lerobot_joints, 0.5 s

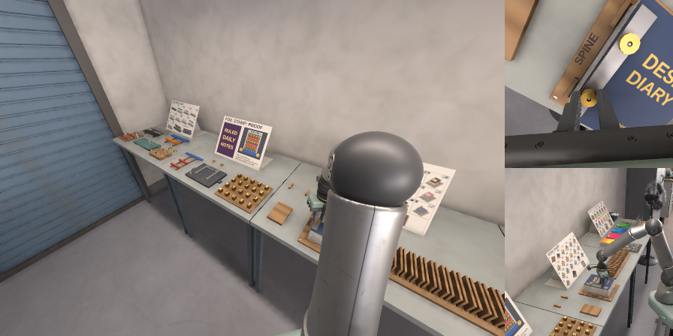R joints 13 17 -16 116 6 49 153, 427 -198 94, 0 0 -100, -10 -99 0, 20. Torso joints 473. Base. Head -9 34. Camera 20 137 654, 82 -12 -56, -15 -99 0
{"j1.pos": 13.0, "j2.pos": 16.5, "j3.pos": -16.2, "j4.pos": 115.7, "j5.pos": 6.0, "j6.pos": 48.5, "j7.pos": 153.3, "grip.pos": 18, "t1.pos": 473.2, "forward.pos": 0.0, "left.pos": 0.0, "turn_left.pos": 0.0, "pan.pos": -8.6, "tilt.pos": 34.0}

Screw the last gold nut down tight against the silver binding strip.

{"j1.pos": 20.2, "j2.pos": 16.1, "j3.pos": -7.9, "j4.pos": 115.7, "j5.pos": 2.9, "j6.pos": 48.3, "j7.pos": 104.3, "grip.pos": 30, "t1.pos": 473.2, "forward.pos": -0.1, "left.pos": -0.1, "turn_left.pos": 0.0, "pan.pos": -8.7, "tilt.pos": 34.1}
